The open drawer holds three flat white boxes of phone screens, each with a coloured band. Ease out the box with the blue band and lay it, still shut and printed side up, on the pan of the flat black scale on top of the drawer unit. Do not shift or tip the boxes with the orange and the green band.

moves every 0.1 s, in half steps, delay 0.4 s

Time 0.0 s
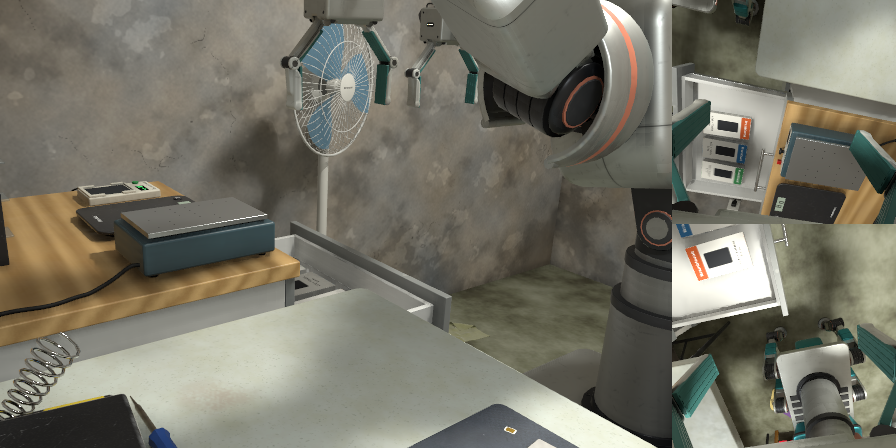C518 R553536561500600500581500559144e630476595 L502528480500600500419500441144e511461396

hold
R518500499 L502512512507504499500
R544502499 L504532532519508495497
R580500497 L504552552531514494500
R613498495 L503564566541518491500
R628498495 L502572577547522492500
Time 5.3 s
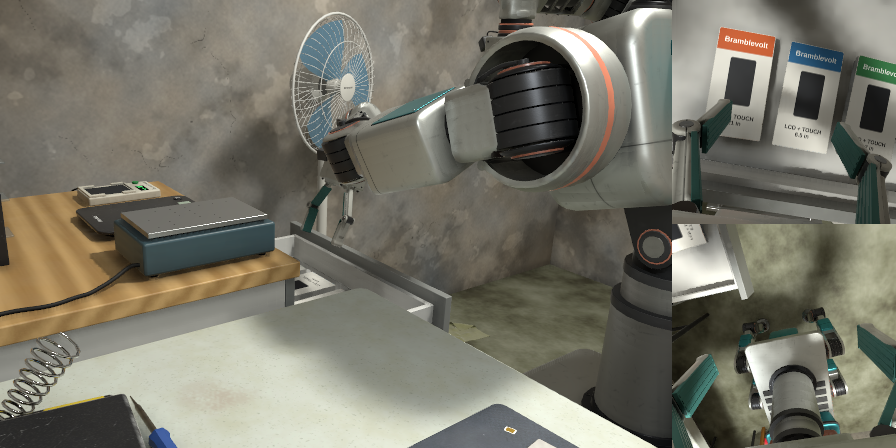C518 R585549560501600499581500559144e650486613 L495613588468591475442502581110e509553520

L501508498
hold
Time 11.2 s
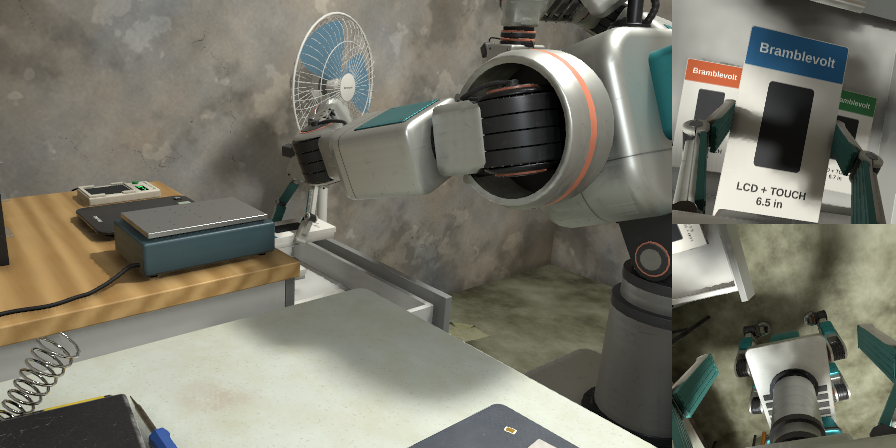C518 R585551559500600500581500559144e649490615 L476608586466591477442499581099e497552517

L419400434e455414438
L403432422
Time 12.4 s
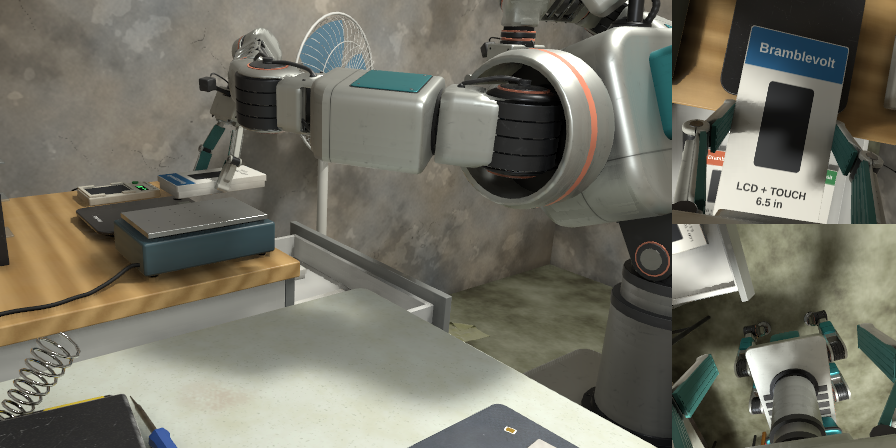C518 R585551559500600500581500559144e649490615 L438575555467591476441500581099e476527490

L405508417
L432522441
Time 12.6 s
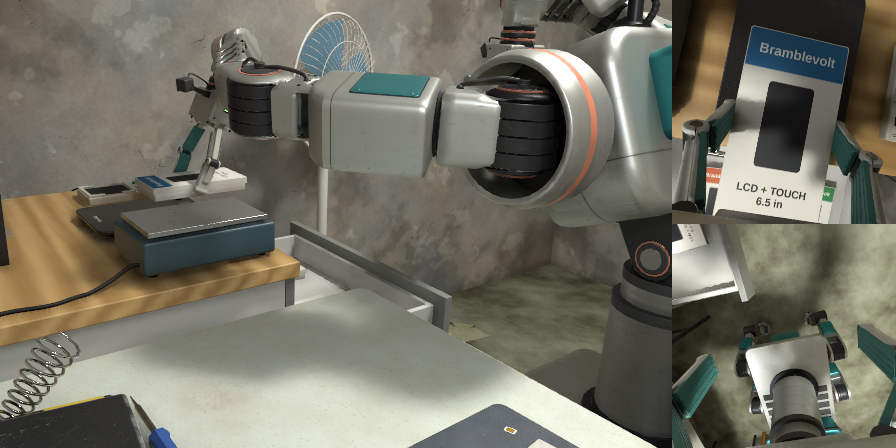C518 R585551559500600500581500559144e649490615 L429575547467591476441500581099e473528484

L458534465
L482540486
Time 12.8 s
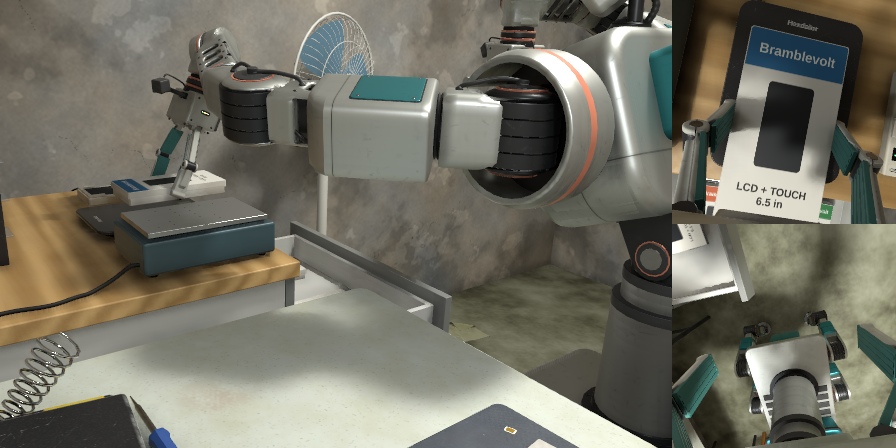C518 R585551559500600500581500559144e649490615 L420575540467591476441500581099e472529479

L493536495
L498522499
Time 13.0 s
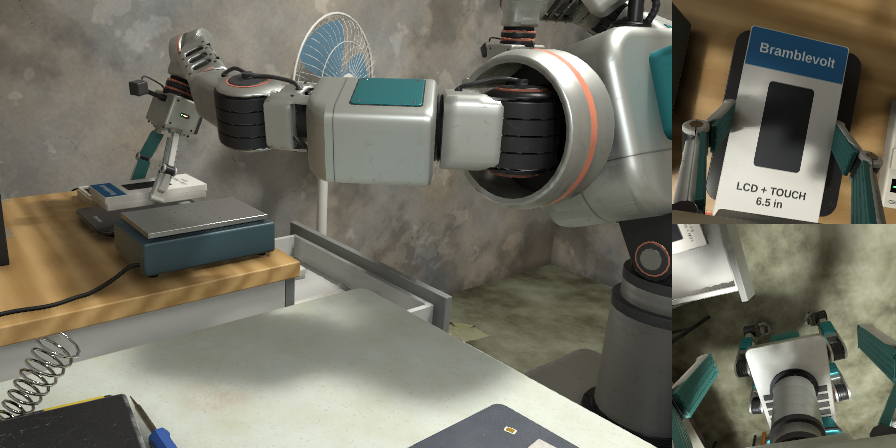C518 R585551559500600500581500559144e649490615 L413575533467591476441500581099e471531476

hold
hold
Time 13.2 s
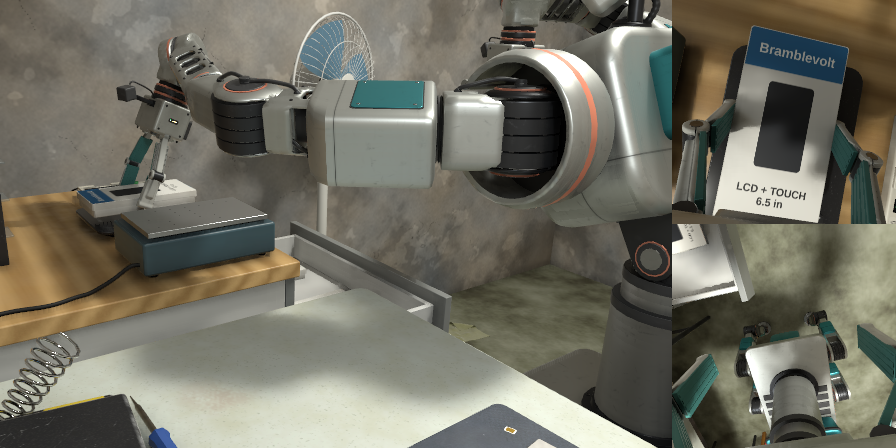C518 R585551559500600500581500559144e649490615 L410578531467591476441500581099e470532474

hold
hold
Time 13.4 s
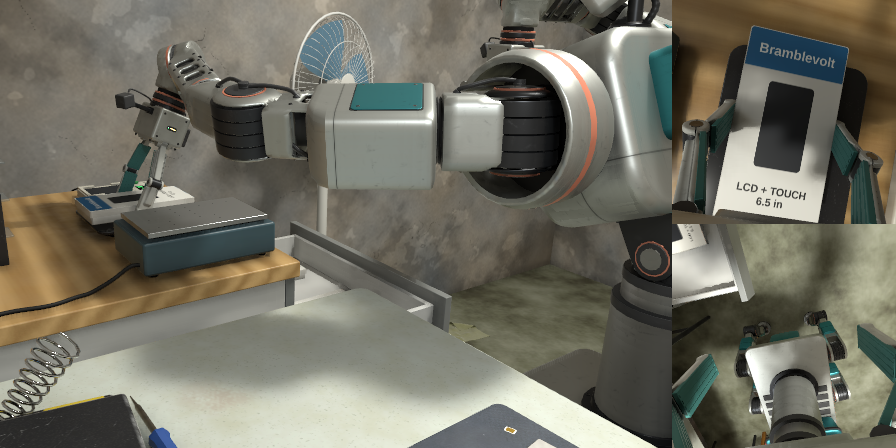C518 R585551559500600500581500559144e648490615 L409581530467591476441500581099e470534473

L500504500
L500506500
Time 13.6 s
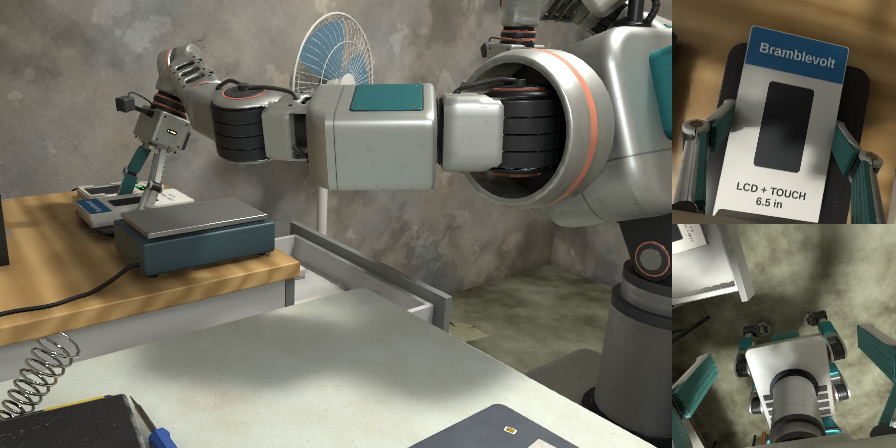C518 R585551559500600500581500559144e649490615 L409582530467591476441500581099e470534473

hold
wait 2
L500506500500500500521
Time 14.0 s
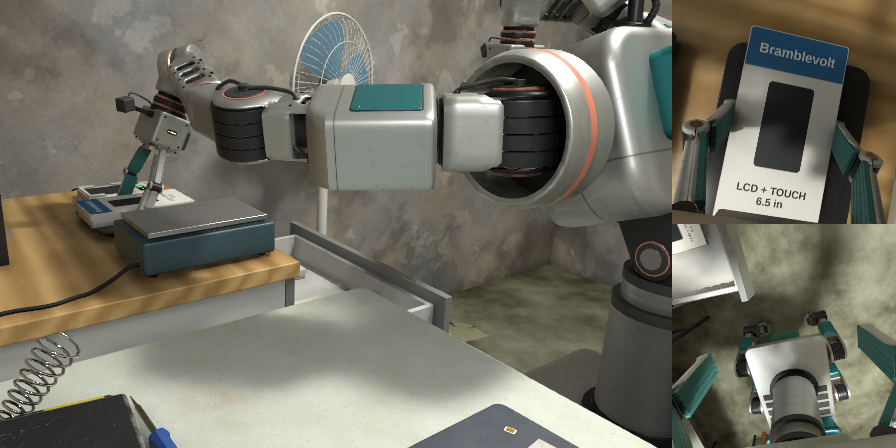C518 R585551559500600500581500559144e649490615 L409582530467591476441500581099e470534473

hold
hold
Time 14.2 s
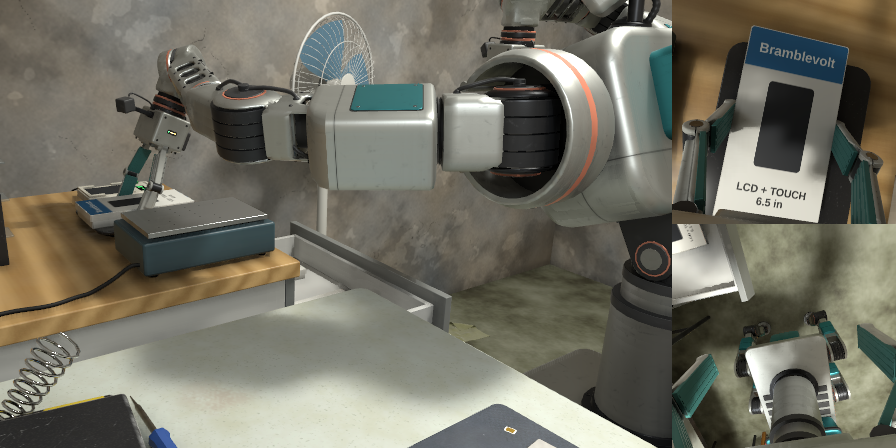C518 R585551559500600500581500559144e649490615 L409582530467591476441500581099e470535473

hold
hold
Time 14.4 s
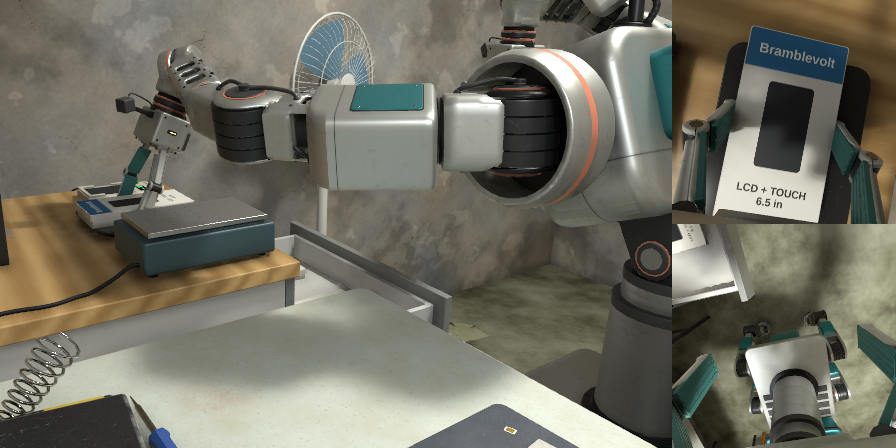C518 R585551559500600500581500559144e649490615 L409582530467591476441500581099e470535473

hold
L503488503
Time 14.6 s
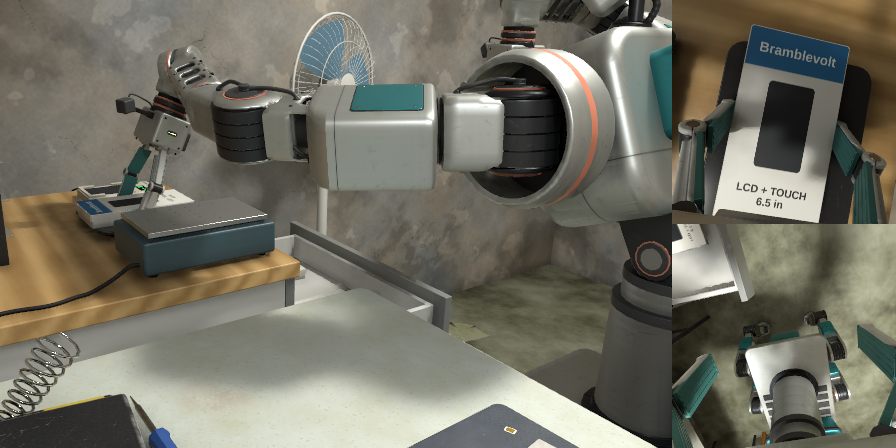C518 R585551559500600500581500559144e648490615 L409582531467591476441500581103e470535473

L510466508
L523442518
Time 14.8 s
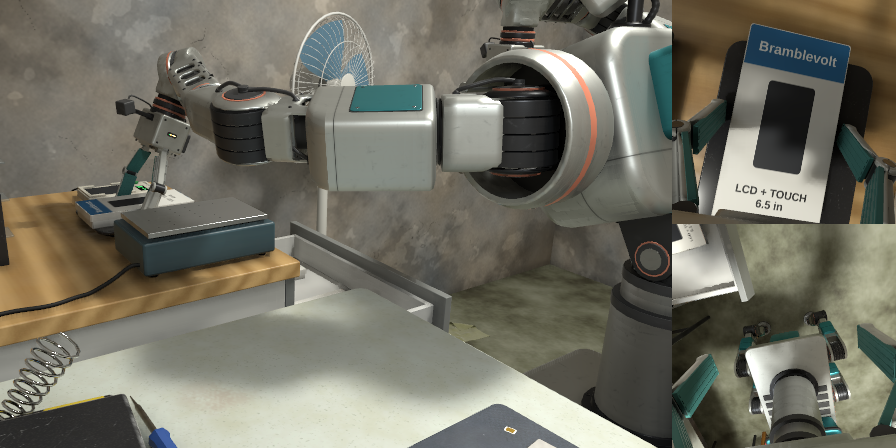C518 R585551559500600500581500559144e648490615 L409583530467591476441500581120e470535473

L538424529
L553422540
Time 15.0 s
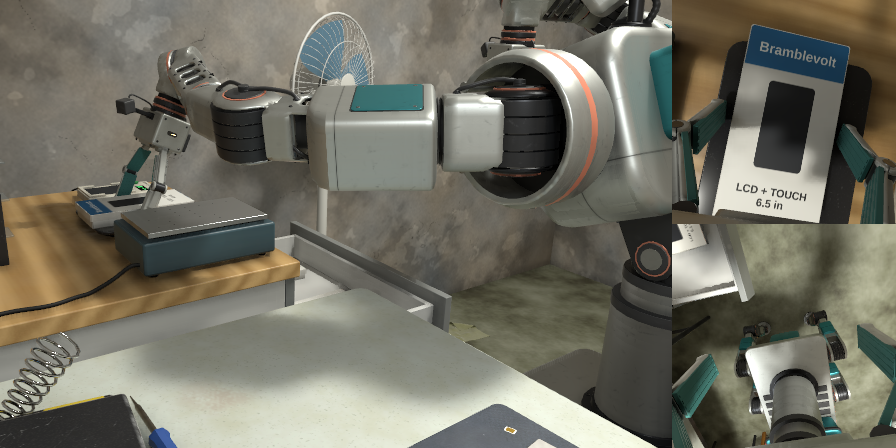C518 R585551559500600500581500559144e649490615 L409583530467591476441500581120e470535473

L565424547
L568434550
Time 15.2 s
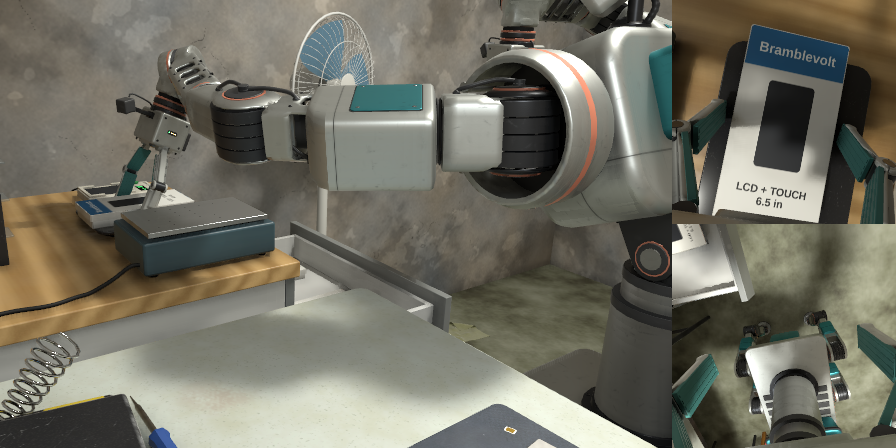C518 R585551559500600500581500559144e648490615 L409582531467591476441500581120e470534473

L565446547
L548462535
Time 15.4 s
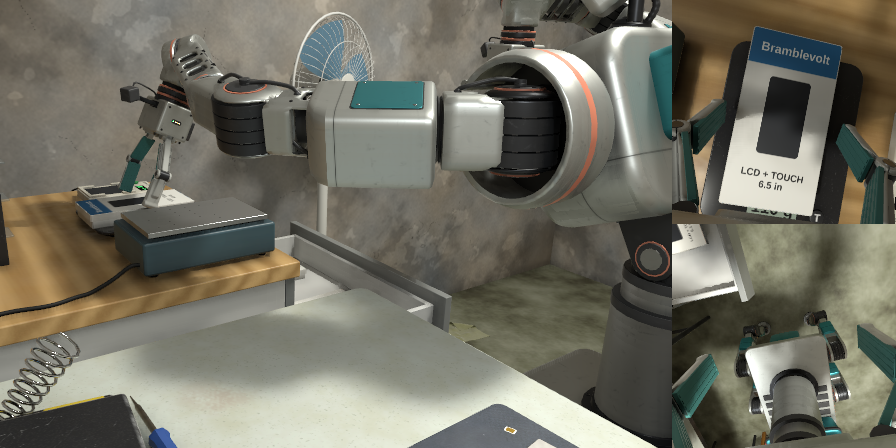C518 R585551559500600500581500559144e649490615 L412576533467591476441500581120e470532474

L530478521
hold
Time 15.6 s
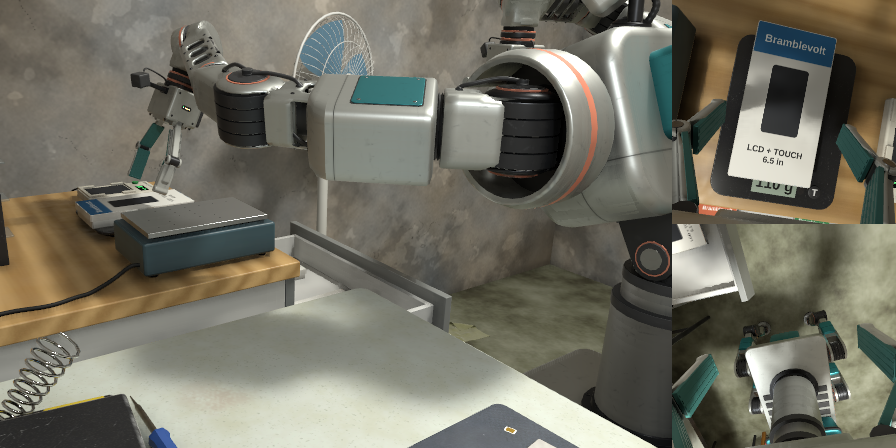C518 R585551559500600500581500559144e648490615 L416570536466591476441500581120e471529476

hold
hold
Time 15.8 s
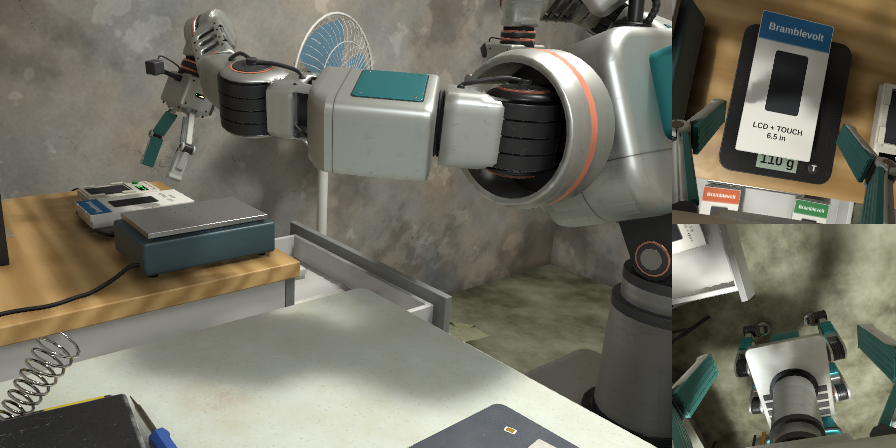C518 R585551559500600500581500559144e648490615 L421566540466591476442500581120e472525478

hold
hold
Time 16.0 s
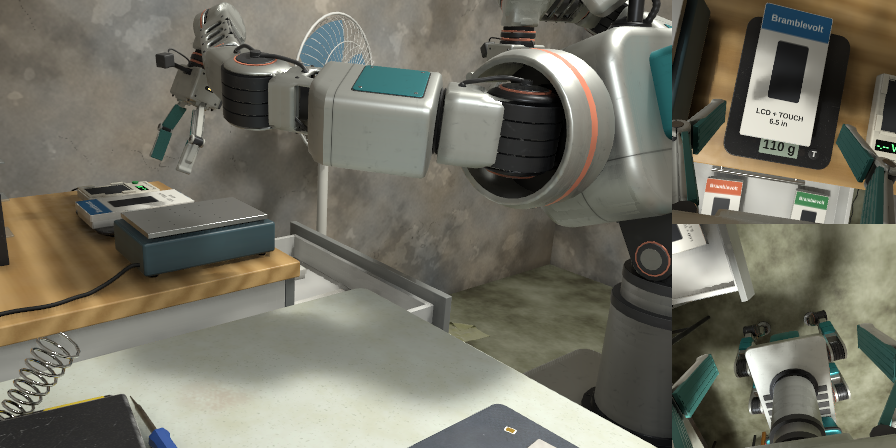C518 R585551559500600500581500559144e648490615 L424564542466591476442500581120e472523480

hold
hold
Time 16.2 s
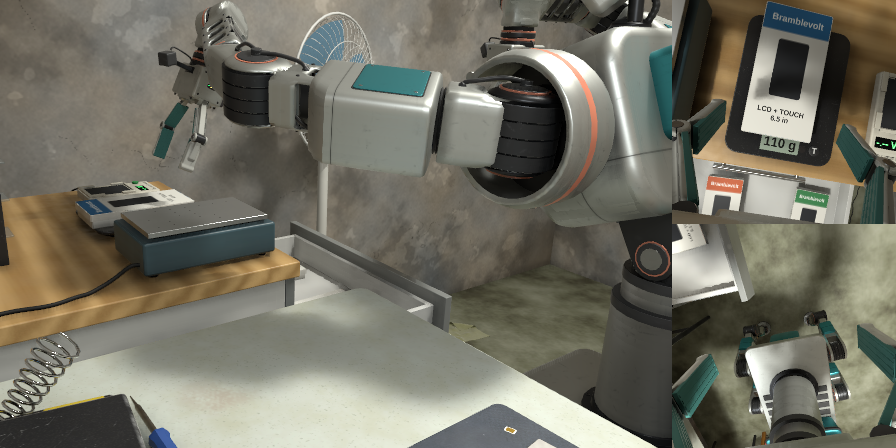C518 R585551559500600500581500559144e648490615 L425563542466591476441500581120e472523480

hold
hold
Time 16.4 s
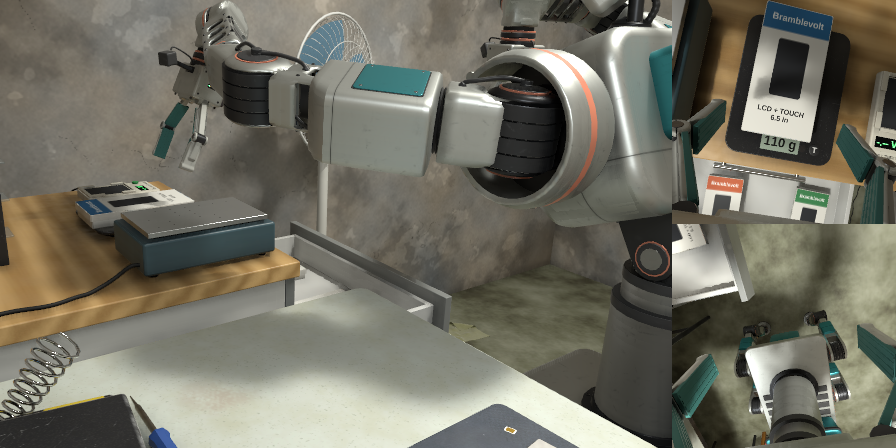C518 R585551559500600500581500559144e649490615 L425563542467591476441500581120e472523480

hold
hold
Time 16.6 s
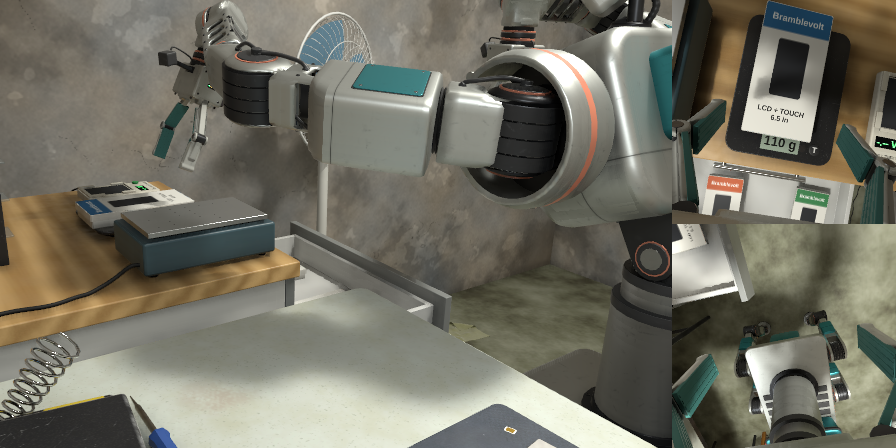C518 R585551559500600500581500559144e649490615 L425563542467591476441500581120e473523480

hold
hold
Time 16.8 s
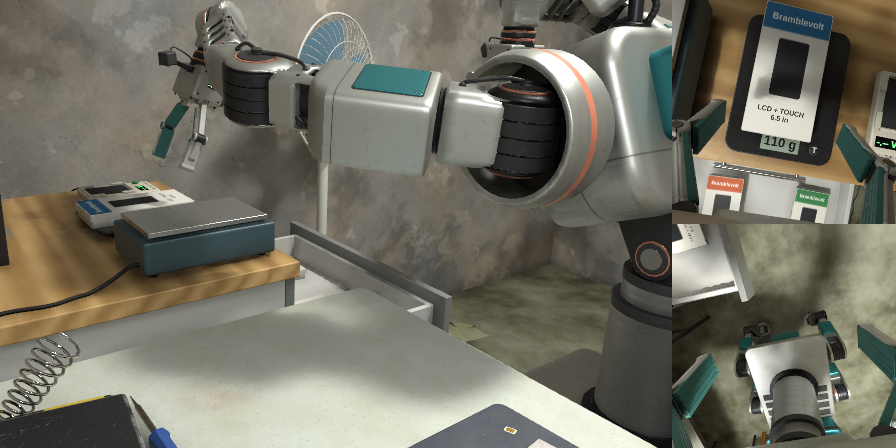C518 R585551559500600500581500559144e649490615 L425563542467591476441500581120e473523480

hold
hold
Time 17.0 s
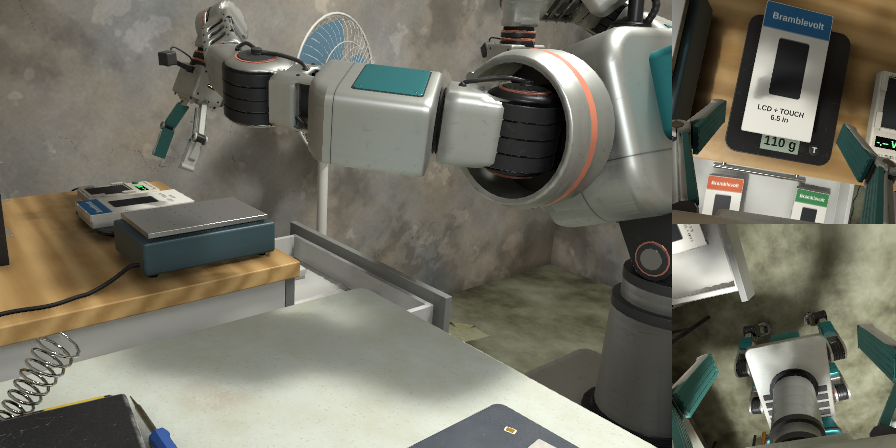C518 R585551559500600500581500559144e649490615 L425563542467591476441500581120e473523480

done
